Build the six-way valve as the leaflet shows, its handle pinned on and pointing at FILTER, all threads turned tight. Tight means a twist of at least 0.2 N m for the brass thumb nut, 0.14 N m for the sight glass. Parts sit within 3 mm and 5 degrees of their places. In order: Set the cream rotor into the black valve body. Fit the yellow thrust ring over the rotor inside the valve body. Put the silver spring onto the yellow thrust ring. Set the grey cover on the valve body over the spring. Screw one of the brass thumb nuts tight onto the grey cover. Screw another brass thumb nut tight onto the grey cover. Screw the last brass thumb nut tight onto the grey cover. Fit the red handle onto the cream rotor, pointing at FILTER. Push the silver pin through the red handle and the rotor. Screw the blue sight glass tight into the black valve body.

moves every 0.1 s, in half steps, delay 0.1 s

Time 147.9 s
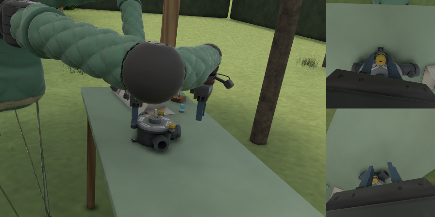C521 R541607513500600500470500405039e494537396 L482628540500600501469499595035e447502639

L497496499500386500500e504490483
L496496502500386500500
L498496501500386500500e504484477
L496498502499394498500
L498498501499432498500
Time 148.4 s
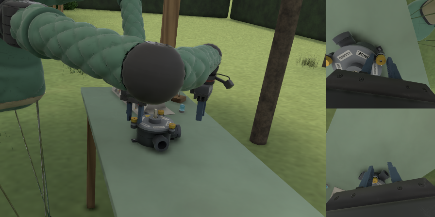C521 R541607513500600500470500405039e494538396 L482628540500600500403500523035e447496634

L496498500500474500500
hold
hold
L498496501500546500482
L498496501500592500500e506534515
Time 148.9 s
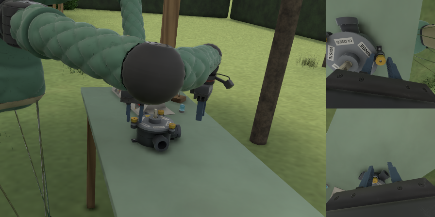C521 R541607513500600500470500405039e494538397 L482628540500600500400500505035e447497635

L497498499500612500500
L497498499499616498500e505534513
L497498499497612499500
L497498499498616501500e503534514
L498498501500614500500
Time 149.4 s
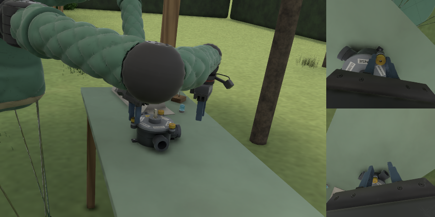C521 R541607513500600500470500405039e494538396 L482628540500600500450500587026e447503639

L497498499500614500500e505532511
L497498499500612500500
L497498499498614501500e505532507
L497498499498614501500
L497498499500614500500e503526507
